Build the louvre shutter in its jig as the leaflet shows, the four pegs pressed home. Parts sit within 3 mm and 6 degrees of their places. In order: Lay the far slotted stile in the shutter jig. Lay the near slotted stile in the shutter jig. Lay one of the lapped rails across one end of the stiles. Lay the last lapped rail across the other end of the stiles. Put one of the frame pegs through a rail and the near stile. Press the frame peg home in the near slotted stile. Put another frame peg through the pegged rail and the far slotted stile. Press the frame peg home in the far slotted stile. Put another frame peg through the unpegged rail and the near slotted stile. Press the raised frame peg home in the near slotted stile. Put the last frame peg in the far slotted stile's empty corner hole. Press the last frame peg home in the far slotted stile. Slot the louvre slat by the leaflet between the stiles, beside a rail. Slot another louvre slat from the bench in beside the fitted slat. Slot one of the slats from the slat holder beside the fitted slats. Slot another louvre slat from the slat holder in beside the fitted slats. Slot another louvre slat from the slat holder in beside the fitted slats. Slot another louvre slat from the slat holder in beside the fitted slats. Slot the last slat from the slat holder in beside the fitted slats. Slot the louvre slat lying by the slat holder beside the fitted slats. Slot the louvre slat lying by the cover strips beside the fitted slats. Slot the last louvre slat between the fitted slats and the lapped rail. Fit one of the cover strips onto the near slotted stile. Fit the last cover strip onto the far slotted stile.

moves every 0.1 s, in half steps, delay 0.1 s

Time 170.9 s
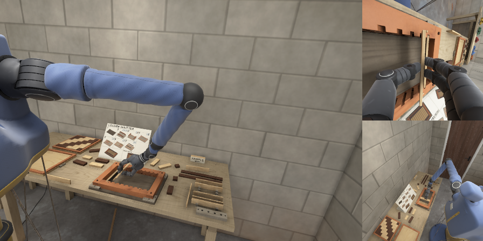C518 R417679497425566509436425515001t500487676i515510678m485511678e512529432

R490504500
R494504501498502500500
R496504499496504499500i500486494
R494506497496504501500
R494504499
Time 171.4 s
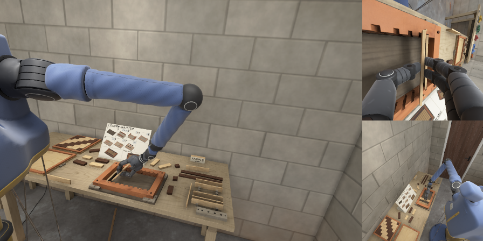C518 R415681497424565509437425519001t500487676i515510678m485511678e512531434

R496502501
R497500504
R498500502
R498500500
R496500497502502498500
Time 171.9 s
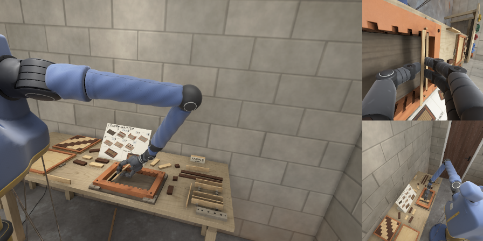C518 R415682498424565509438424520001t500487676i515510678m485511678e512531436

R496502497504502499500
R496502497504500499500
R498502498504500499500
R498504498506500499500
R496504497506500499500
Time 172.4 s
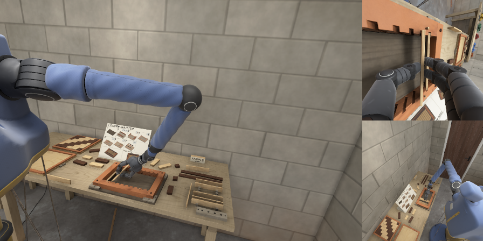C518 R414683498425565512437424517001t500487676i515510678m485511678e512532436

R492504497
R492504497502502498500
R490504496
R492502497502502500500
hold
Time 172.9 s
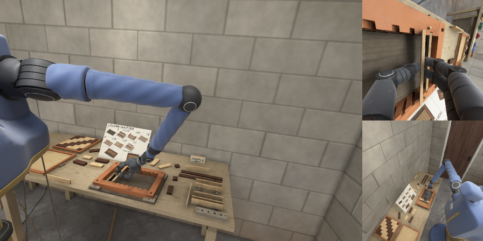C518 R413684498425565514437424516001t500487676i515510678m485511678e511533437

hold
hold
R492504499500500498500
R484510499
R482516501
R481516503
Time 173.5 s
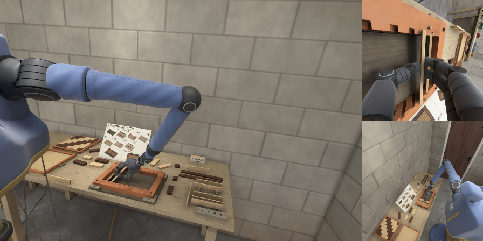C518 R411686498426565514436424516001t500487676i515510678m485511678e511534439

R483512503t500514494i500485493m500488494
R488510500
R494504499500502498500
R496500497t500510496i500489495m500491496
Rt500503499i500496499m500497499
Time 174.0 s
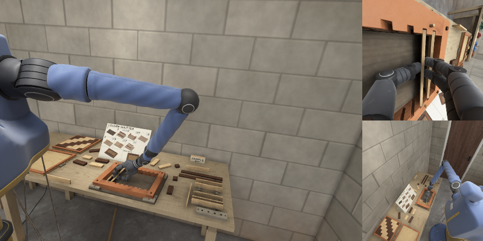C518 R408689499426566515436425516001t500487676i515510678m485511677e510536442

R498496498t500499500i500501500m500501500
Rt500498500i500502500m500502500
Rt500497500i500503500m500503500
Rt500497500i500503500
Rm500502500
hold
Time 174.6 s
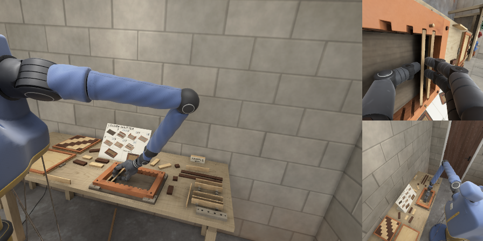C518 R408689499426566515436425516009t500483676i515514678m485515678e510536442

hold
R511482496t500498500
R523464494t500499500
R522452491t500501500i500502500m500501500
R519450493500502502500t500501500
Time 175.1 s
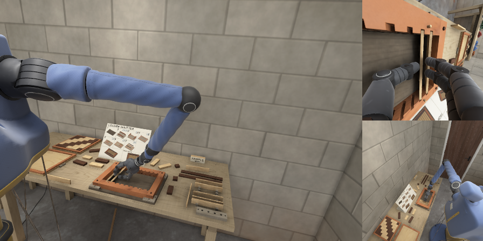C518 R412683498426566515436425516011t500482676i515515678m485516678e512532436

R547460496496512497500
R584474496495526491500t500499501m500501500
R605484491496532487500
R609486491496534487500e508470412
R611488492496534487500e504476414
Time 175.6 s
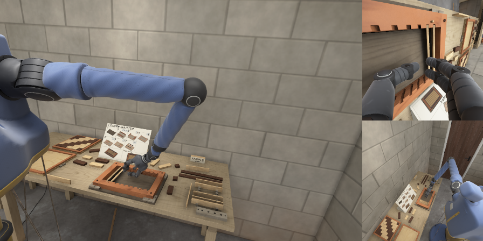C518 R433677497436572527436431532013t500481677i515517678m485517678e514522418

R617490493494536487500e501478417
R617492491492536487500e499476435
R608494494492534489500
R610494494492534489500
R608494494492534489500
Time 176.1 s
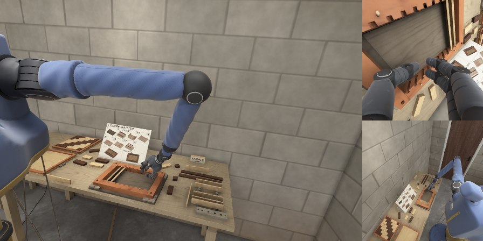C518 R464676496455580539443440556013t500481677i515517678m485517678e514515400

R610496494492534489500e497486469
R610496494489534490500e497494471
R610498496489534490500e497498479
R610498496489534490500e498498488
R610498496489534492500e499500494
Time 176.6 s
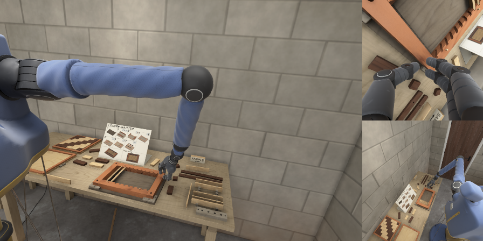C518 R494676495474587543459450577013t500481677i515517678m485517678e513512392

R610500496487534492500e501502504
R610502498487534492500e502506512
R610502498487534494500e503508519
R610504496487534496500e503514519
R610502496487534496500
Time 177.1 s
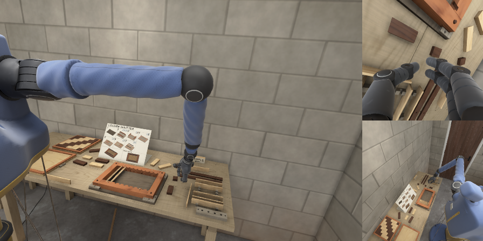C518 R525677494491592537483462591013t500481677i515517678m485517678e513512392

R610506496485534495500
R610508498485534495500
R609510500486534498500
R606512499486532498500
R585512498488526498500
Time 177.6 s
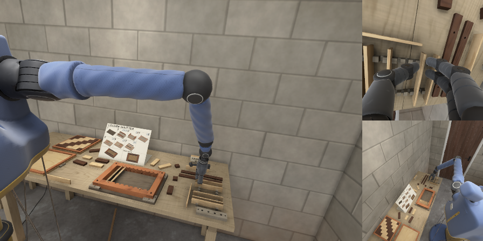C518 R555681493501596526512474596013t500481677i515517678m485517678e514516403

R557512499492520499500
R529506499
hold
hold
hold
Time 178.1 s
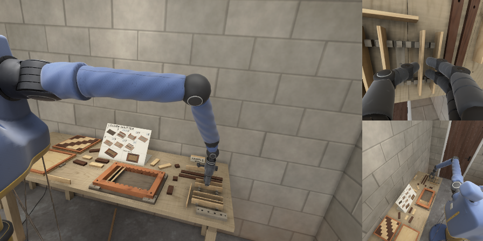C518 R563683493504597523520477595013t500481677i515517678m485517678e514519408

hold
hold
R498512500
R498524500502500500500e502524527
R496522497
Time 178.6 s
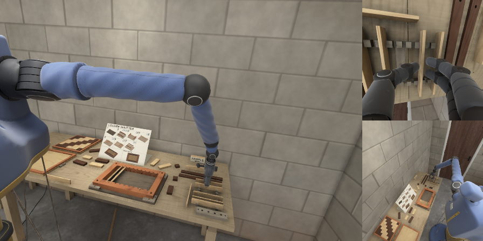C518 R563686493504597523520477595013t500481677i515517678m485517678e514520410

R495512493
R496508489
R498508489
R497510493
R496510497
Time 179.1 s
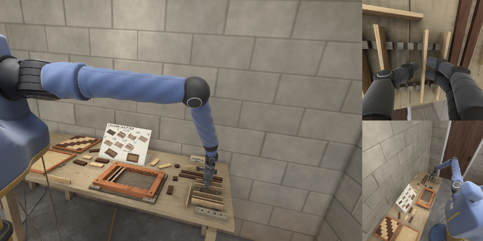C518 R563689492504597523520476595014t500481677i515518678m485518678e514522411

R498504498
hold
Rm500499500
Rt500506500m500499500
Rm500499500
Rt500506500m500499500
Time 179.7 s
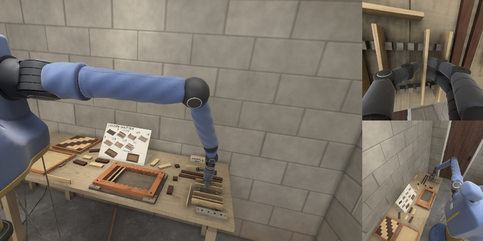C518 R563690492504597523520476595012t500484677i515518679m485518678e514522412

Rt500506500
Rt500502499i500497499m500497499
Rt500506497i500493498m500493498
Rt500511494i500488496m500489496
Rt500514492i500485494m500486494
Rt500513493
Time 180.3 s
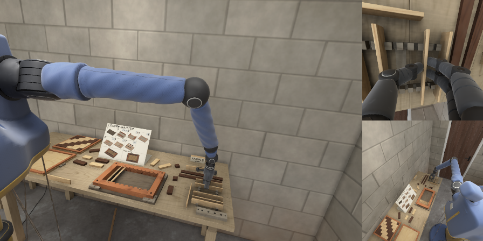C518 R563691492504597523520476595002t500492675i515516678m485516678e514522412

R497496495t500513494i500486495m500486495
Rt500513494i500486495
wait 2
R497484493
R497468493
R495448493
R485434495500498500500
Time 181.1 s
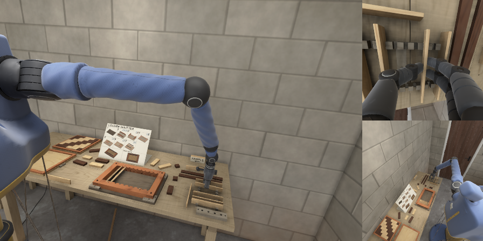C518 R563687492504597523520476595001t500492675i515515678m485516678e514519407

R451440500506484499500
R418456503512470500500
R397468499514464500500e496484453
R391476500516462503500e495486457
R386482502515462505500e496492473
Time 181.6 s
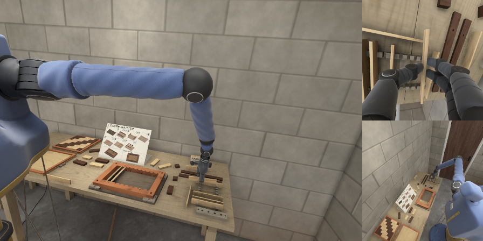C518 R545675492499595531500469595001t500492675i515515678m485516678e513512392

R386486504515462505500e497490483
R388488504515462507500e498496488
R386492502515462507500e499500494
R386492502515462509500e500502500
R386494502513462508500e502504512
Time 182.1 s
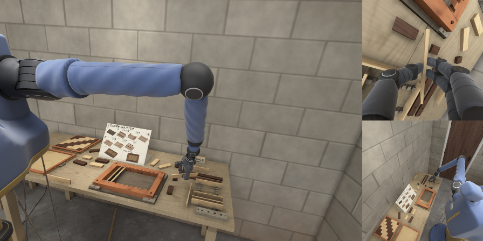C518 R515672493483590540470456585001t500492675i515515678m485516678e512509387

R386496504513460510500e504508515
R386498504513460510500
R388498504512462512500
R386500504512462512500
R386502504510462514500
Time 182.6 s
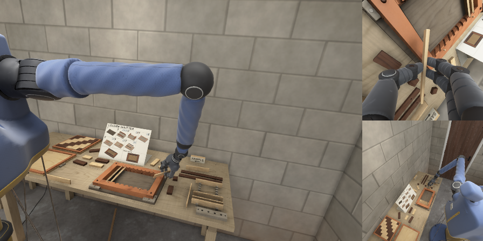C518 R485671493462583540448445565001t500492675i515515678m485516678e513510392

R386502504510462514500e508522552
R386504506508462513500e507528554
R388504506508462513500e506532562
R388508504506462515500e504536574
R388510506506462515500e502538584
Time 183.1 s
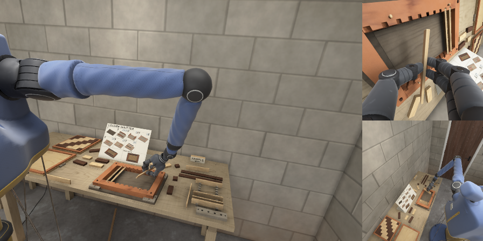C518 R455673494440574530437433539001t500492675i515515678m485516678e514516406

R390516506504462515500e499544591
R396518505504464515500
R412522504502470512500
R435518501503476509500
R464510498501486504500
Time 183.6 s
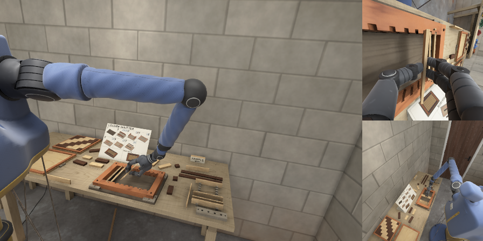C518 R428678496425565511437425517001t500492675i515515678m485516678e513527427

hold
hold
hold
hold
hold
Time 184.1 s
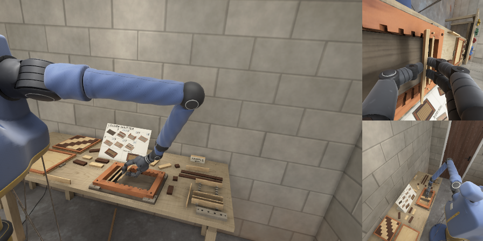C518 R426679495424564508437424514001t500492675i515515678m485516678e513528429

hold
hold
R494500499502502502500
R492504499504504503500
R492506499504506503500
